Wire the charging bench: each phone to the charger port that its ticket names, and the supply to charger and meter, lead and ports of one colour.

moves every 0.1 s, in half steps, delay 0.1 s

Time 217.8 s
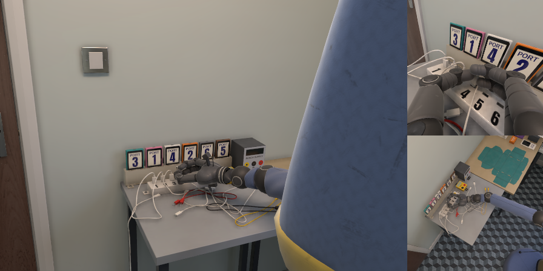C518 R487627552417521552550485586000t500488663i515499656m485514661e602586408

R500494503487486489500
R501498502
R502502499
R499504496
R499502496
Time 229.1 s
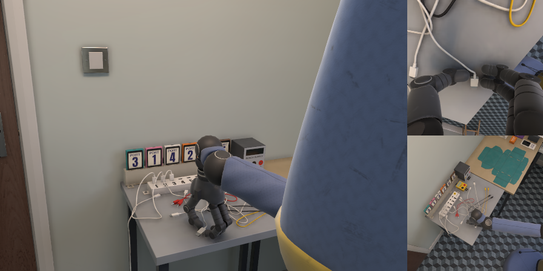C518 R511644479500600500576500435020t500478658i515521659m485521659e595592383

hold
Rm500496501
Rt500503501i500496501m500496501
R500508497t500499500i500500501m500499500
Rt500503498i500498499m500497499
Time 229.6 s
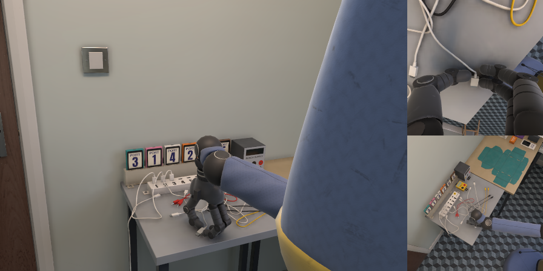C518 R510644479500600500576500435012t500482658i515516659m485517660e595592383

Rt500506496i500496497m500495497
R500506497t500507497i500495498m500494498
Rt500506498i500495499m500494499
R499504498t500505498m500494499
R500506497t500506498i500497500m500493499
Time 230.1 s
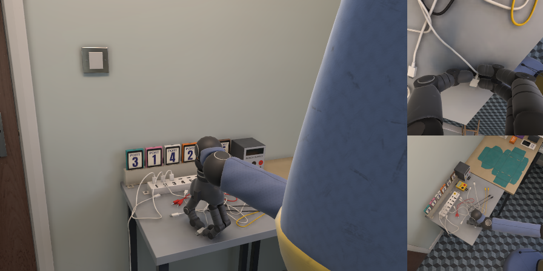C518 R510644479500600500576500435007t500485656i515512657m485516658e594592383

Ri500497499
R500508497
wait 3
R500500497
R500494497
R499486498
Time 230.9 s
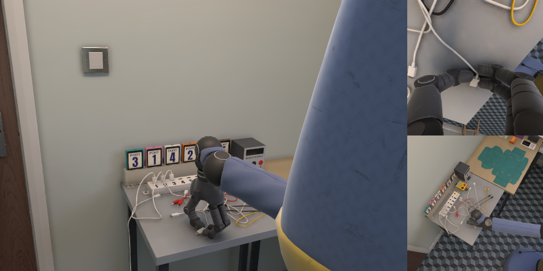C518 R510644479500600500576500435006t500485656i515511657m485516658e595593383

R500478497t500507497i500496499m500492497
R500472497m500491497
R500474497
R499482498i500496499
Rt500507497m500491496
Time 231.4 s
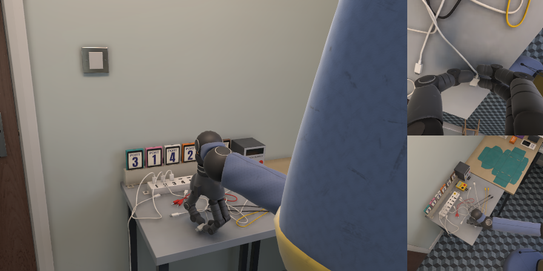C518 R510639479500600500576500435005t500485657i515511658m485516660e596592385

hold
hold
R500492497
R503488500500496500500
R513482511500488500500
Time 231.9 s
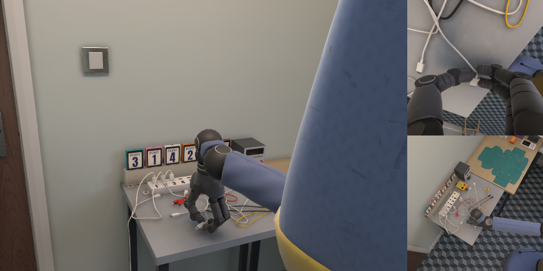C518 R510638479500600500576500435005t500485657i515510658m485516660e596592385

R523480525500478500500
R537478542498460504500
R547480560499446508500
R547484572501444512500
R536488585502448513500
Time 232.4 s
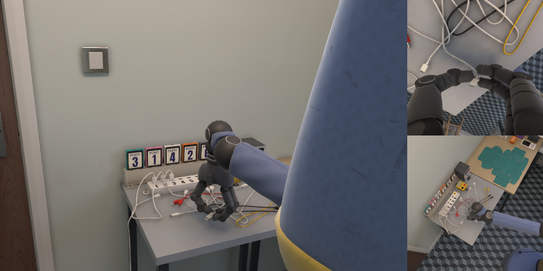C518 R519634490496600498593503463005t500486657i515510658m485516660e590592384

R516490594505460511500
R495490604509474506500
R479490608512484504500
R470488612515486504500
R462486605521480505500
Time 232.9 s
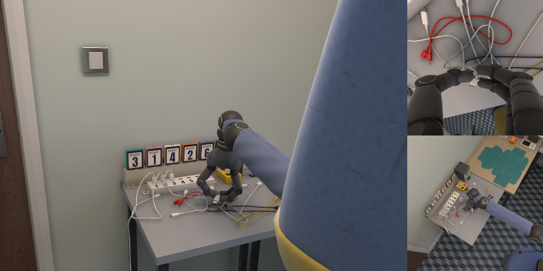C518 R520632516489599501599511491005t500486657i515510658m485516660e575586398

R462484598527472507500
R460480582541462513500
R459478566553456516500e466504463
R459478549567456518500e481518428
R457478540578460520500e500524414
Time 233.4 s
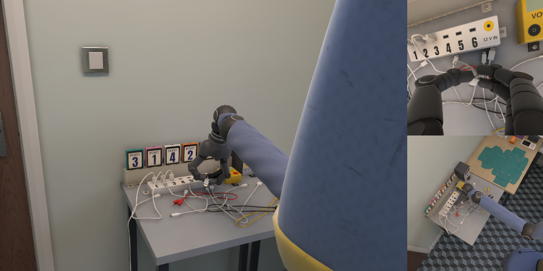C518 R508628541473591531593517532005t500486657i515510658m485516660e566585396

R452482532581472514500e536528423
R445486527581484506500
R438490527578496499500
R434496525575506491500
R438502520563510489500
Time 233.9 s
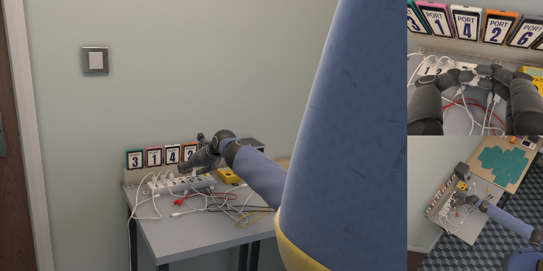C518 R495624550463558573587493549005t500486657i515510658m485516660e576590384

R450506513547508491500
R467504509531504495500
R482502503517502500500
R493502500
R494502502
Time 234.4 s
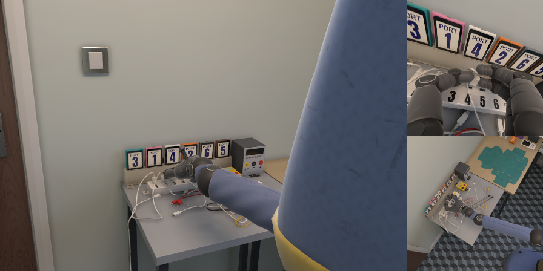C518 R487625554469535588588475541004t500487656i515511658m485516660e574589385

Rt500507497i500495498m500489496
hold
hold
hold
R496498501
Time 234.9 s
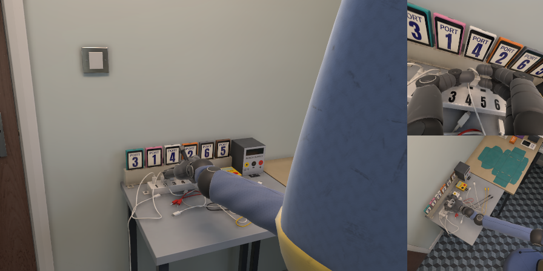C518 R486625554469535588588475541004t500488656i515511659m485517661e574589385

R498494497
R499488491494504499500
R503482483484504499500
R508476470466500504500
R514474461448496510500
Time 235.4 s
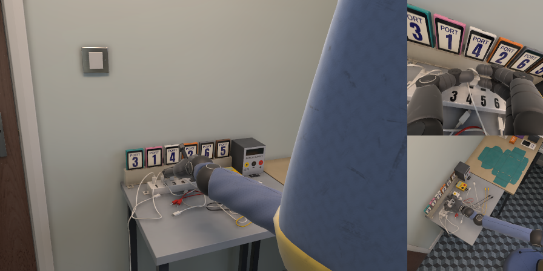C518 R487624552470542586588478542004t500487657i515511659m485516661e573589383

R518476460436492514500
R519480462430492513500
R522488455430494508500
R523492447430498505500
R526500433437506501500
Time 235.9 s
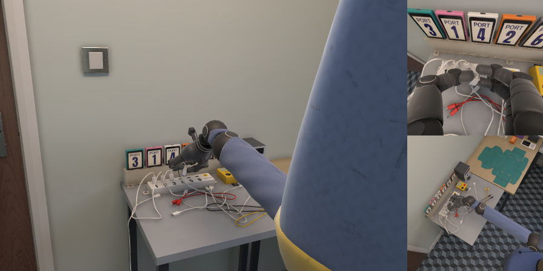C518 R492621541460577549586514549004t500487657i515510658m485516661e557584385

R530504425448516495500
R534510420457524489500
R537516417464528484500
R537518417469532480500
R537522417471532479500
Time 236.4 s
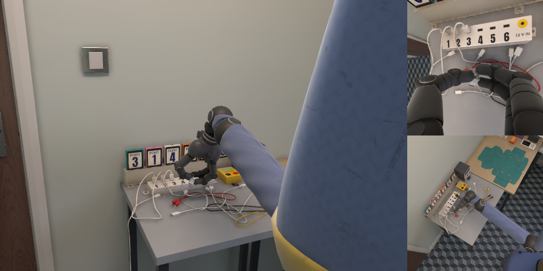C518 R500625521471593522594523524004t500487657i515510658m485516661e565587385

R536522416470530482500
R537520417470528485500
R534520417470528485500
R536522420471528486500e534506500
R532524428475526486500e525506497
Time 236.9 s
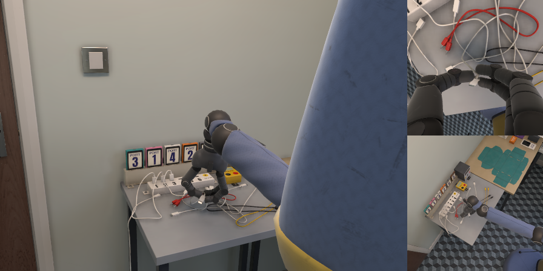C518 R511631498490599501599510491004t500487657i515510658m485516661e581590386

R527526441481524487500e524504500
R519530457486520488500e522502507
R509534474492514489500e517500510
R505536487497510490500
R501532494
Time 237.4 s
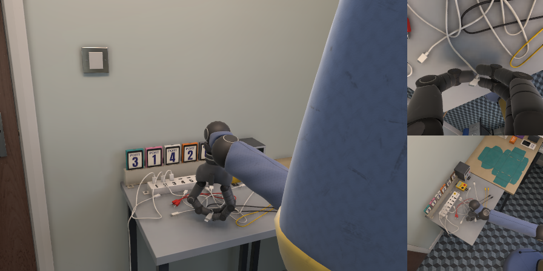C518 R515639488499600492597499475004t500487657i515510658m485516661e588591387

R499524496
R499516496500502500500
hold
R500504497
hold
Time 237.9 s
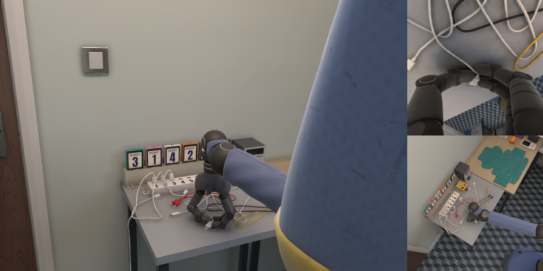C518 R515644488500600492596498473004t500486657i515509658m485516660e587591386

hold
hold
R505502497503498500500
R509502496t500503498i500501500m500494497
R509502496500498500500t500496500i500507501m500501499
Rt500492502i500511502m500506500
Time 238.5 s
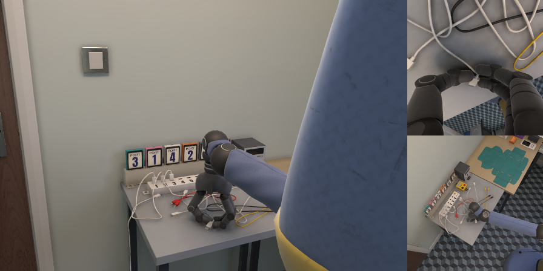C518 R516644488500600493597498474006t500485657i515510658m485515660e588592386

R502490496t500492502i500512503m500506500
R500474493t500492503i500511504m500506501
R494458475506504501500i500506502m500503500
R489448454510508500500t500499500i500501500m500501500
R491454453512508499500t500501499i500499499m500499500
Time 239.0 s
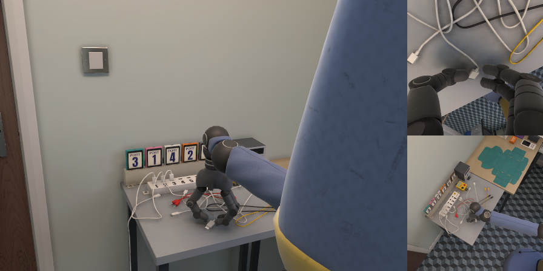C518 R515637483500600496596499471024t500476659i515523661m485522660e594592385

R494468465510506500500m500499500
R496484481t500501500
Ri500499500
hold
hold
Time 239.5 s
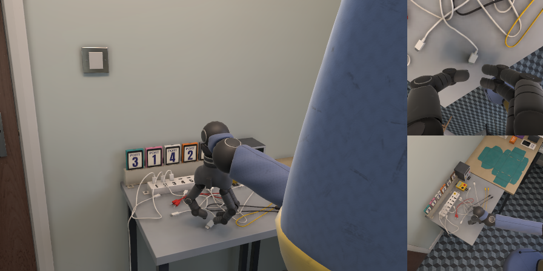C518 R514633479500600501595500469021t500477659i515521660m485521660e599593384

hold
R507500510502520506500
R512504524506538513500
R516514533509546516500
R514522534510544515500
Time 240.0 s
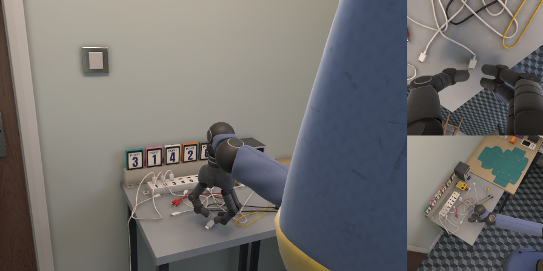C518 R516635483493600504586509450021t500477659i515521660m485521660e596593379

R513526528510538515500
R506526515512528514500
R503522505510516507500
R502516499
R502510499
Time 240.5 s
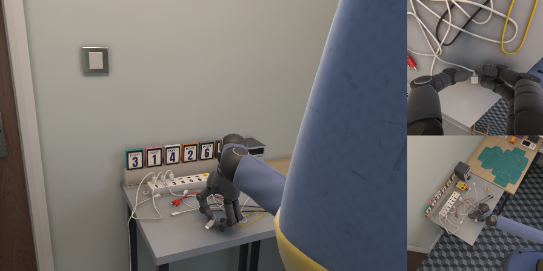C518 R518642488485598513572520434021t500477659i515521660m485521660e589594369

R500506497
R500502497
hold
hold
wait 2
R497498500500492500500i500501501m500501501
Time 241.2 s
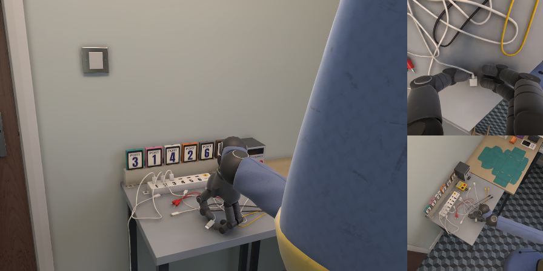C518 R518643488486598514572520434021t500477659i515521660m485521660e590594369

R494500502500482500500
R494500502501480502500t500505500i500496501m500496501
R496500498501488502500i500495500m500495500
Rt500505500
Rt500500499i500499500m500499500
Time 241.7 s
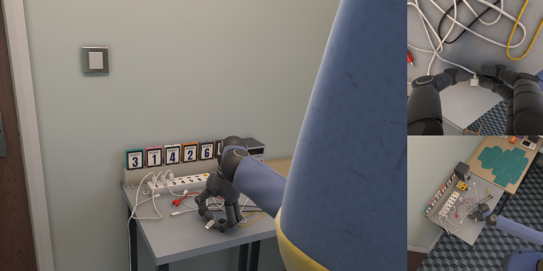C518 R517643489484598512579520442012t500482659i515516660m485517660e586594367

R499498498500500500500t500503498i500498499m500498499
Rt500506496i500496498m500495498
R499500498t500508496i500494497m500493497
Rt500505497i500496498m500495497
Rt500504499i500497499m500494498
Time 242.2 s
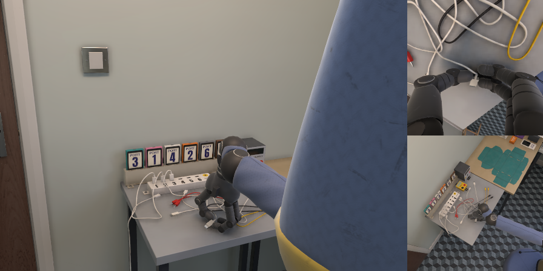C518 R517643489484598512579520442007t500485656i515512658m485516659e586594367

Rt500505498i500498500m500493498
R499500498t500506498i500498500
Ri500498500
Rt500504498i500499500
Rt500503499i500500501m500494499
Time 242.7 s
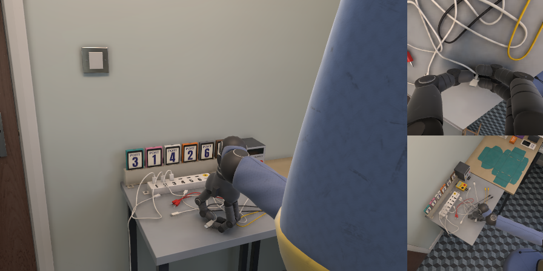C518 R517643489484598512579520442005t500486657i515510658m485516659e586594368

Rt500502500i500501501m500495499
Rt500501500i500502501m500496500
Rt500504499i500499500m500494499
R500500497t500507496i500497498m500491497
Rt500509496i500495498m500490497
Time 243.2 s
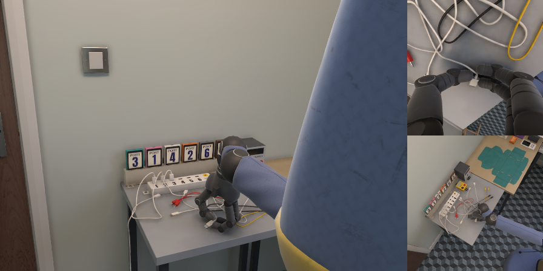C518 R517643489484598511579520442006t500485658i515511659m485516660e586594368

Rt500509495
hold
hold
R499500498t500507496i500498499m500491497
R497498500t500502498i500503500m500496498
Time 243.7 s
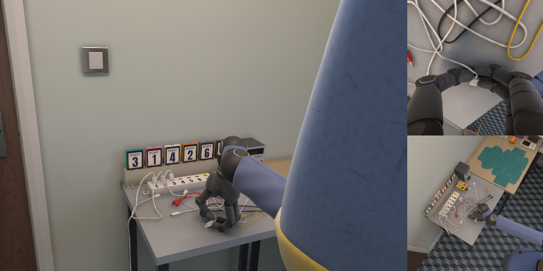C518 R517643489484598511579520442004t500486658i515509658m485516660e586594368

R496498498504500499500t500496500i500508502m500501500
R496498498508502497500t500494501i500510502m500503500
R499496498517504496500i500509502
R500494497526506491500t500496501i500504501m500503501
R501492494530506491500t500499500m500503501
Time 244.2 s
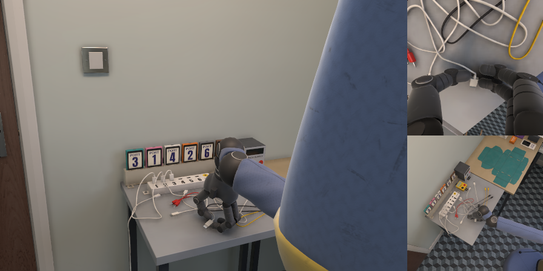C518 R517642489488597522579522443016t500480659i515519660m485517659e596594370

R501494494529504489500
R502496496518502494500t500501500m500503502
Rm500503502
R498500497m500504502
Rm500504502
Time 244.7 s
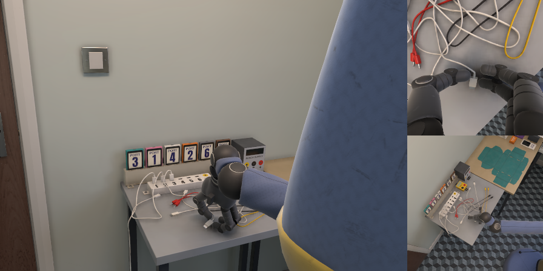C518 R517641489494594535579526444016t500480659i515519660m485518659e611593380

R499500496503500500500m500504502
hold
hold
Rm500504503
hold
R498500497509504496500
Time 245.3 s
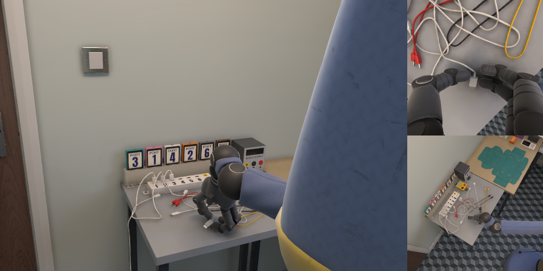C518 R517641489494593535579526444016t500480659i515519660m485518660e612593380

R497498495516506491500t500503500i500498500m500501502e549476590
R502500496513504491500t500502499i500499500m500499500
R504502495507502495500t500505498i500496499m500496499
R502502496t500506497i500495498m500495498
hold
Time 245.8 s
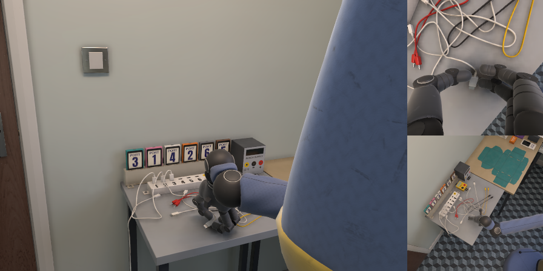C518 R517641488500591542579526444010t500483658i515516659m485515659e621588397

hold
Rt500506497i500497499m500496499
Rt500507497m500495498
Ri500497499m500494498
Rt500508496i500497499m500493498
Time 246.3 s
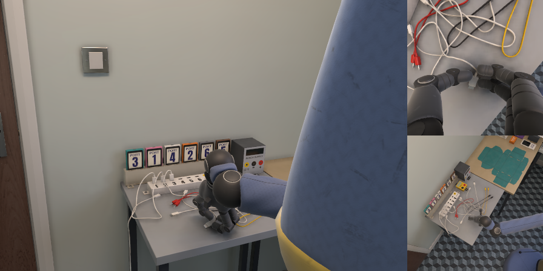C518 R517641488500591542579526444007t500484658i515511658m485515659e621588397

Rt500509495i500497499m500492497
hold
hold
R500502500487500499500t500510495i500498500m500491497
R501502502470502499500
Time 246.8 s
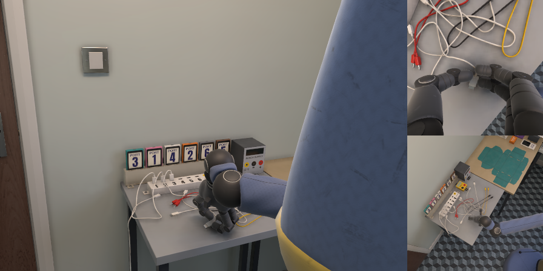C518 R517641488500591541579525444005t500484659i515508657m485515660e619589396

R500504503457504499500
R498504501453504496500t500510494i500498499m500489495
R497506502455504495500
R498508501462504498500
R500506500476502497500t500509495i500500501m500488495
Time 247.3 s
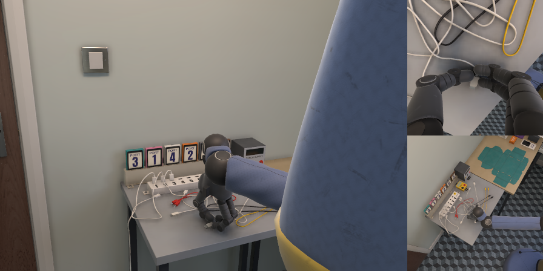C518 R517643489503600504577500436003t500486658i515506656m485517661e599590396

R500506497492502499500i500500501
hold
Rt500509495
Rt500505496i500504501m500491496
Rt500497499i500510503m500498498
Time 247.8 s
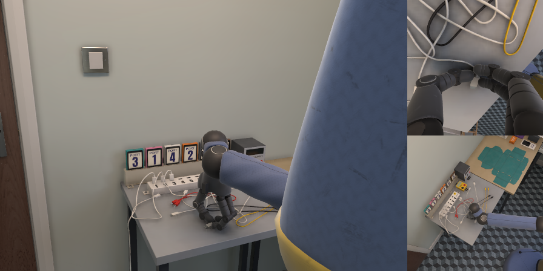C518 R517643488504600497576495435003t500486658i515506656m485517661e597589397

Rt500492501i500515504m500503499
Rt500491502i500515505m500504500
Rt500491503i500513504m500505501
Rt500491502i500511503
Rt500492502i500510503m500501500
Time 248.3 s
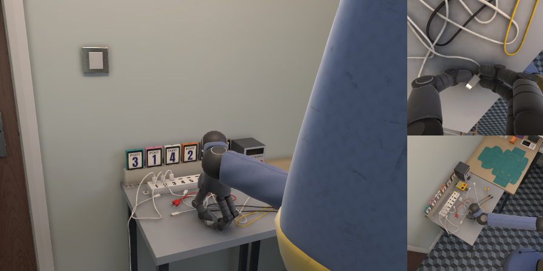C518 R517644488504600497576495435017t500480657i515518658m485521660e597589397

R502502499500502500500i500509504
R503502498504514502500t500495503i500508504
R505500497505526504500
R505500494506532505500t500498503
R504502495506532505500i500506504
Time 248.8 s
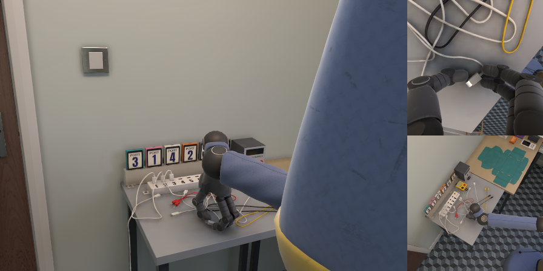C518 R517643488501600499568498427026t500474659i515523659m485521660e598590395

R504502495504522502500t500501502i500505504
Rt500501501
Rt500502501
Rt500502500i500505504
Rt500502500
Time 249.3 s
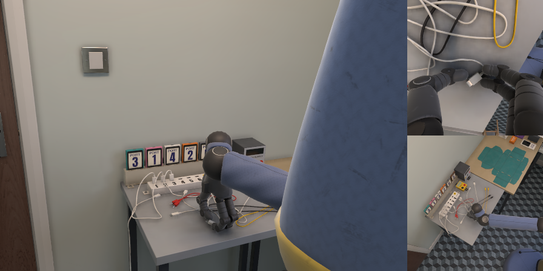C518 R518643488500600501558501419024t500476660i515522660m485521660e598590395

Rt500502499i500504504
Rt500502499
Rt500502499i500504505
Rt500501499
R502502499501500502500
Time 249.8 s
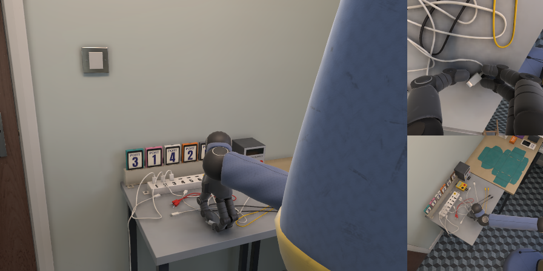C518 R518643488500600500558500419021t500478659i515521660m485521660e598590395

R502494499
R500484497
R500474497
R502466499i500502501
R502474499i500498498
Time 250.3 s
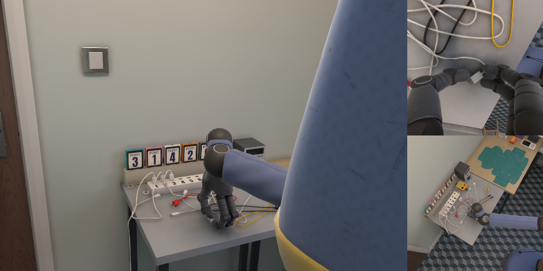C518 R518638488499600501558501419023t500478658i515525664m485521660e601589397

R500488497i500496496
hold
hold
hold
hold
